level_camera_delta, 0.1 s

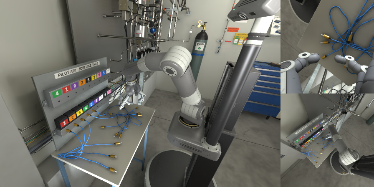R -6 512 855, 19 98 11, -94 21 -26, 38, tips 0 -32 158, 30 124 157, 0 29 160, -30 125 156. Camera 1353, 3 45 89, 100 -6 0

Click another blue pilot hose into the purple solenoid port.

R496503496494475498501t500500500i500500500m500500500r500500500
